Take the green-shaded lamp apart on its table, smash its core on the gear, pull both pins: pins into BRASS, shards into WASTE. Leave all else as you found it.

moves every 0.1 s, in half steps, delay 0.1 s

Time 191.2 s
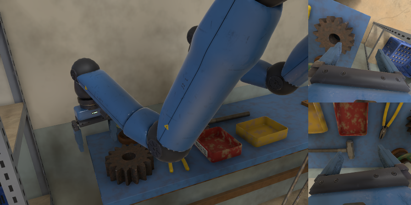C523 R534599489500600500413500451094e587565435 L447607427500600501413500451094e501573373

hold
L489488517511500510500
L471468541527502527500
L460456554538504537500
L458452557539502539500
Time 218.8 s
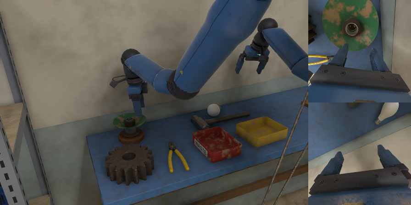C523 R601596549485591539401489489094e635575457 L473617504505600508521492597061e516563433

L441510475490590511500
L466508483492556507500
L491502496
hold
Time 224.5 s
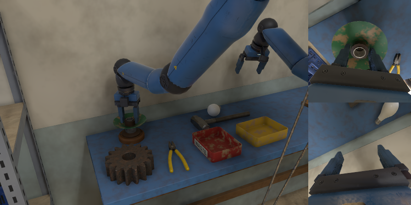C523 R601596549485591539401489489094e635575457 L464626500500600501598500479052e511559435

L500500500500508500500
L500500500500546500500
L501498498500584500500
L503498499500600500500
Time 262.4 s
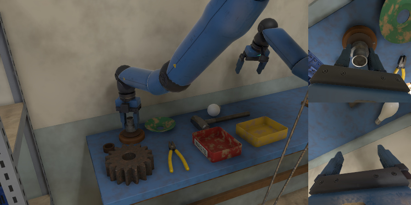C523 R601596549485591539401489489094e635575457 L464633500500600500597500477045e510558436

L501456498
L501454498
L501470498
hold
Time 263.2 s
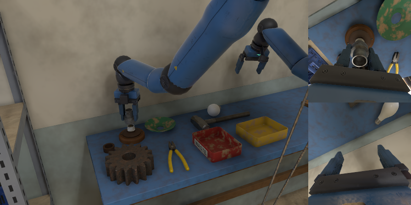C523 R601596549485591539401489489094e635575457 L464624500500600500598500478045e511559435

L533512438500556500500
L541524422500568500500
L542538420500574500500
L535556430498576499500
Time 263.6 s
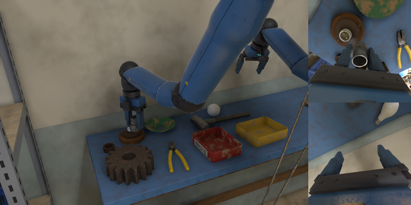C523 R601596549485591539401489489094e635575457 L471628486499600501579501439045e518569424

L527568446498568499500
L516556472498542499500
L506538492
L500522500
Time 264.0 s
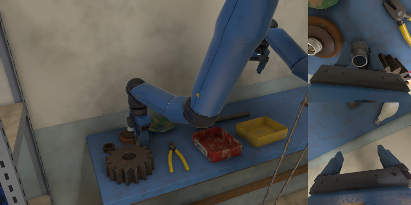C523 R601596549485591539401489489094e635575457 L477640477500600500548500413045e525576414

L500512500
L500504500
hold
hold
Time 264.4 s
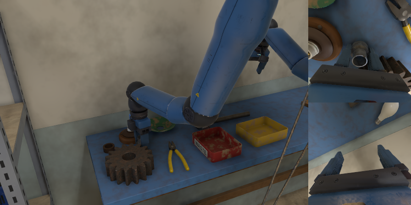C523 R601596549485591539401489489094e635575457 L476643477500600500549500413045e525576414

hold
L500500500500500500514
hold
hold
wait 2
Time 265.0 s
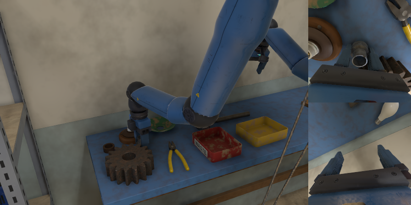C523 R601596549485591539401489489094e635575457 L476643477500600500549500413047e525576414

L500500500
hold
hold
L500470500
L500442500
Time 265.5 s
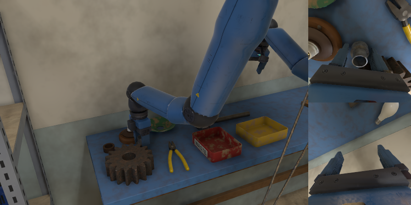C523 R601596549485591539401489489094e635575457 L477642477500600500549500413059e525576414

L500434500
L498440504500506500490
L483456530500532500500
L468474560498560499500
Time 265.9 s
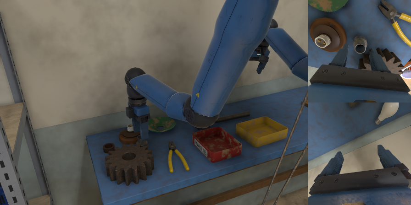C523 R601596549485591539401489489094e635575457 L476629478499600501544501410059e525576414

L461490574498572499500
L461500574501570498500
L464502567501564498500
L470500556502554501500
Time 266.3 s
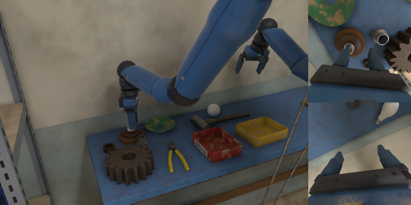C523 R601596549485591539401489489094e635575457 L467627494501600500492500400049e515566428

L484498532502532501500
hold
L500498500502502501500
hold
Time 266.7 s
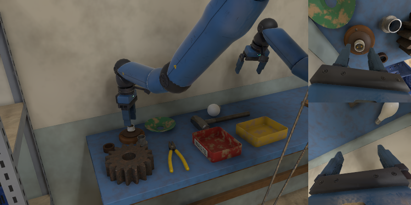C523 R601596549485591539401489489094e635575457 L464627500500600500472500404049e510559436

hold
L500524500
L500546500
L500538500
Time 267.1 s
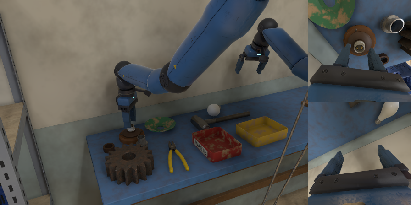C523 R601596549485591539401489489094e635575457 L464631500500600500472500404049e510559436

L500520500
L500508500
hold
hold
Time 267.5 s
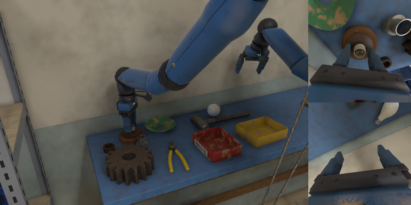C523 R601596549485591539401489489094e635575457 L464635500500600500472500404049e509557437

L501500498500500500497
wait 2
L500498500
L500498500500500500497
hold
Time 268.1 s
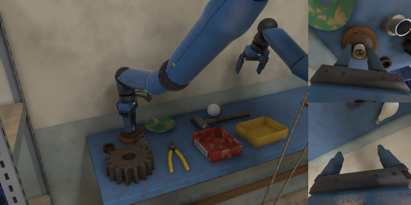C523 R601596549485591539401489489094e635575457 L464635500500600500472500404046e509557437

L500500500500500500497
hold
L500498500500500500497
hold
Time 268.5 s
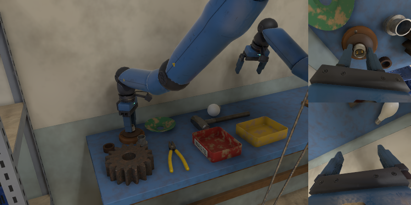C523 R601596549485591539401489489094e635575457 L464635500500600500472500404040e509557437

L501500498500500500497
hold
L500500500500500500497
hold
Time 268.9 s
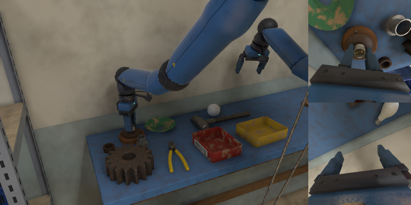C523 R601596549485591539401489489094e635575457 L464635500500600500472500404034e509557437

L500500500500500500497
hold
hold
hold
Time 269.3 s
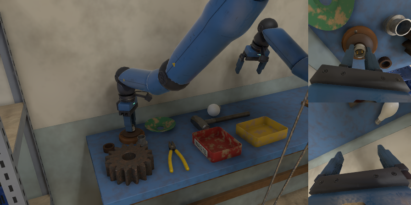C523 R601596549485591539401489489094e635575457 L464635500500600500472500404031e509557437

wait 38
L500474500
L501452494500502500500
L504454460500508500500
L509468419500516500500
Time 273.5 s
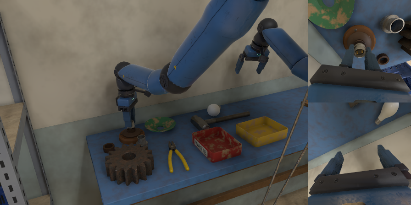C523 R601596549485591539401489489094e635575457 L464628499500600500470500404031e510559435

L511482392500520500500
L512492377500522500500
L512496372498524499500
L511498374498524499500
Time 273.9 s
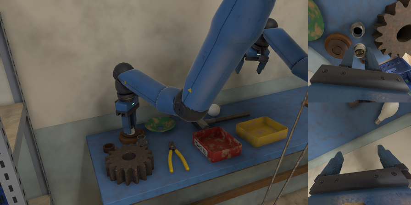C523 R601596549485591539401489489094e635575457 L467625474500600501456501410031e519573417

L513498375498522499500
L513496375498522499500
L513496375498524499500
L511496383498522499500
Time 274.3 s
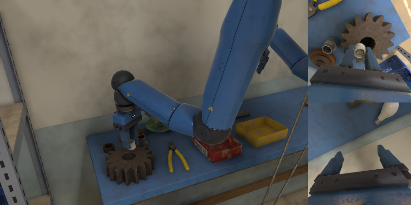C523 R601596549485591539401489489094e635575457 L469624447500600501441501419031e529580399

L508498426498514499500
L503500475
hold
hold
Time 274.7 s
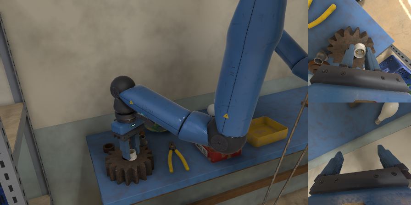C523 R601596549485591540401489489094e635575457 L471623434500600501434501425031e536582392

L500500500
hold
hold
hold
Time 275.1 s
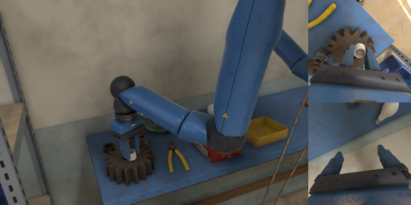C523 R601596549485591539401489489094e635575457 L471623434500600500434500425031e536582392

hold
hold
hold
hold
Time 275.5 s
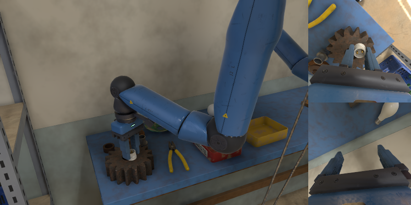C523 R601596549485591539401489489094e635575457 L471623434500600500434500425031e536582392

hold
hold
hold
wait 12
L500516500
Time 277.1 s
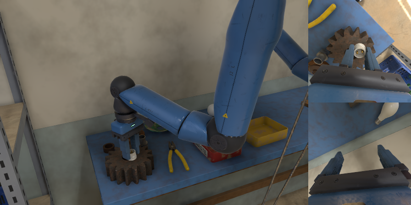C523 R601596549485591539401489489094e635575457 L471623434500600500434500425031e536582392

L500532500
L500526500
L500512500
L500504500
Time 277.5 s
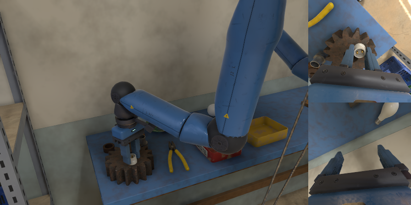C523 R601596549485591539401489489094e635575457 L471628434500600500434500425031e537582391

hold
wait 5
L500500500500500500515
hold
hold
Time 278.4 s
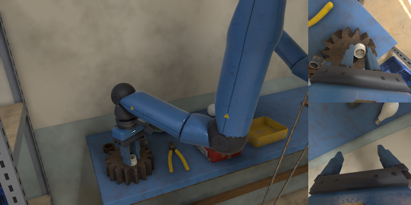C523 R601596549485591539401489489094e635575457 L471629434500600500434500425031e537582391

hold
hold
hold
L501470498
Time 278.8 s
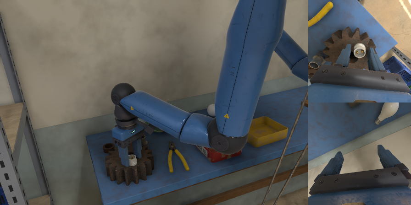C523 R601596549485591539401489489094e635575457 L471629434500600500434500425046e537582391

L506444505500504500504
L532456534500526500500
L563480562500550500500
L576498576500558500500
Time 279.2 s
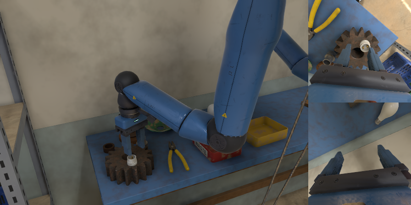C523 R601596549485591539401489489094e635575457 L476620439500600500424500435046e536582392

L579508579500560500500
L578512581501560498500
L578512581501560498500
L576512580501560498500
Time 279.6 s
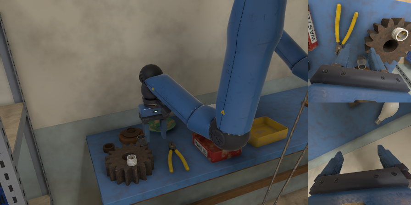C523 R601596549485591539401489489094e635575457 L493622457500600500403500476050e539582394

L577512578501558498500
L578510581501558498500
L580510582501560498500
L580510582503560499500
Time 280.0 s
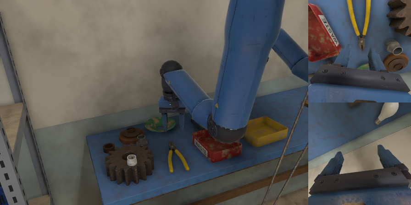C523 R601596549485591539401489489094e635575457 L510624475500600499402500521050e539581401

L578512581503560499500
L578512581501560498500
L578510581501560498500
L578510581502558501500
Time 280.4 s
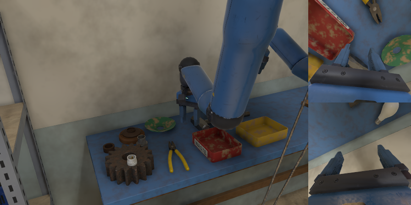C523 R601596549485591539401489489094e635575457 L528627493500600499422500563050e541578413

L578510581502558501500
L578510581501560498500
L572510576501556498500
L544506546501534498500
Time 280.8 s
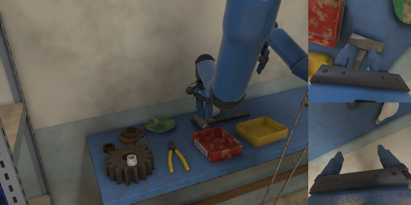C523 R601596549485591539401489489094e635575457 L545630511500600499457500591050e546572429

L514500516
hold
hold
hold
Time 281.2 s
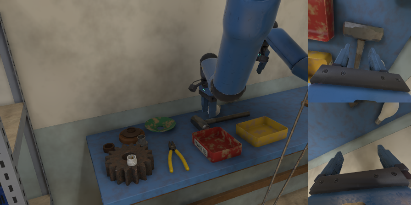C523 R601596549485591539401489489094e635575457 L549630515500600500466500594050e548568435

hold
L497508505500498500500
L496518509500496500500
L497530505
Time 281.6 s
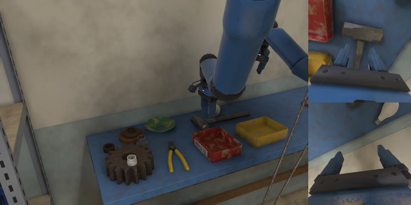C523 R601596549485591539401489489094e635575457 L549632515500600500465500594050e547568436

L499542502
L500548500
L501544498
L501532498
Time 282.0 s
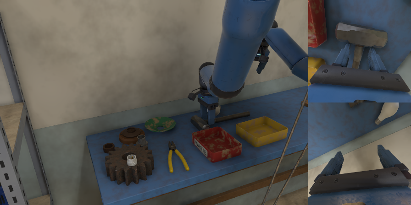C523 R601596549485591539401489489094e635575457 L548641516500600500465501594050e547566438

L500518500
L500508500
hold
hold
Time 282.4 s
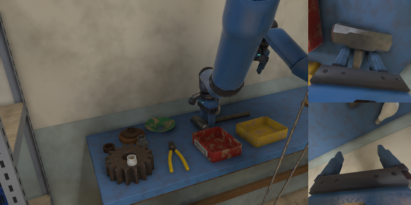C523 R601596549485591539401489489094e635575457 L549645516500600500465500594050e547565439

L500498500500500500460
L500500500500500500460
L500500500500500500460
L500500500500500500460
L500498500500500500471
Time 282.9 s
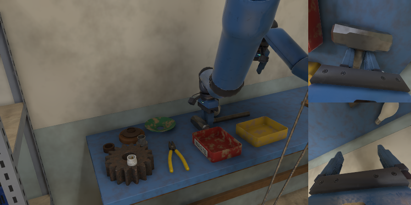C523 R601596549485591539401489489094e635575457 L549645516500600500465500594027e547565439

hold
hold
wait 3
L500474500
L498452499502498501500
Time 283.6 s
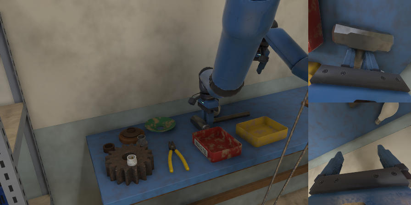C523 R601596549485591539401489489094e635575457 L549645516500600499465501594026e547565439

L488440501509486500500
L481436493517474497500
L471444486520470496500
L461456483518470495500
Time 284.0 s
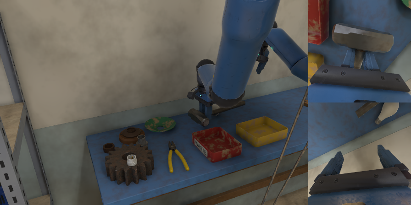C523 R601596550485591539401489489094e635575458 L545634515502600509452493587026e546571431

L458468481519472494500
L457472483519472494500
L456474480517470493500
L457472479518470491500
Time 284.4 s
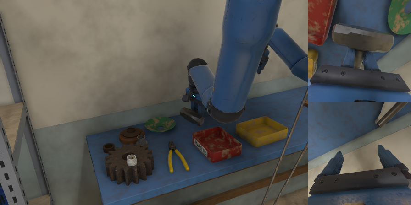C523 R600596549485591539401489489094e635575457 L536628511504597524433485572026e543576419

L458474477519472489500
L456474476519472489500
L457476474517472488500
L459476475516472486500
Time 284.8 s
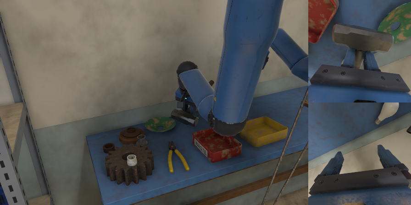C523 R601596549485591539401489489094e635575457 L526624506506592539417484553026e541580408

L459474475516472486500
L458474472516474486500
L461474470517474484500
L461474470518474482500
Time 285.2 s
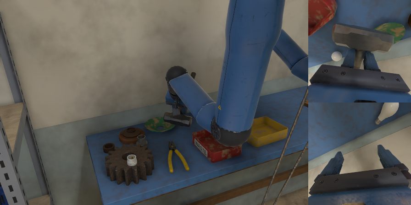C523 R600596549485591539401489489094e635575457 L516621501508585552406490532026e541582398

L461474470516476481500
L462474468516476481500
L462474468517476479500
L462476468515478478500
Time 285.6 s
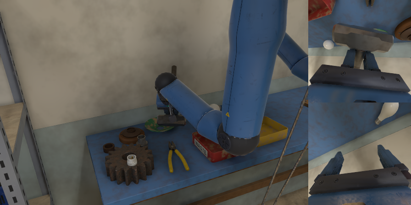C523 R600596549485591539401489489094e635575457 L508616494509576564401502512026e543583390

L463474466515480478500
L466474465516480477500
L466474465517480475500
L466474465515480474500
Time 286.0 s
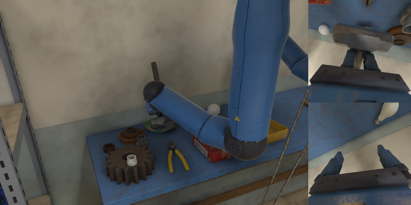C523 R600596549485591539401489489094e635575457 L499612487511565575402520497026e546583385

L466474465515480474500
L467474463515482474500
L468476462516484472500
L468474462517486470500
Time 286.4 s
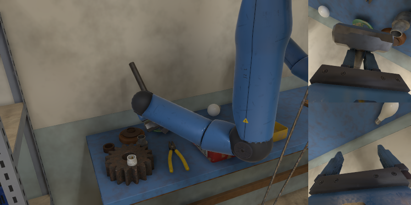C523 R600596549485591539401489489094e635575457 L491608480512553584410541487026e549583383

L468474462517486470500
L470472461514486471500
L472474462515488470500
L470474461518490469500
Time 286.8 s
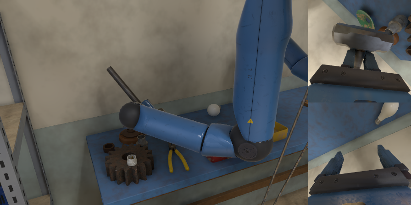C523 R600596549485591539401489489094e635575457 L483603471512539591423562484026e549583384

L470474461515490470500
L473474460515492470500
L474474458516492468500
L474474458517494466500
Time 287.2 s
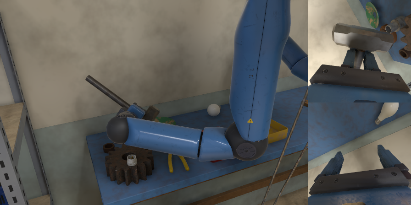C523 R600596549485591539401489489094e635575457 L476599462513525596442580488026e547583385

L476474459517496466500
L474474458516496468500
L474472458516496468500
L477474457515498465500
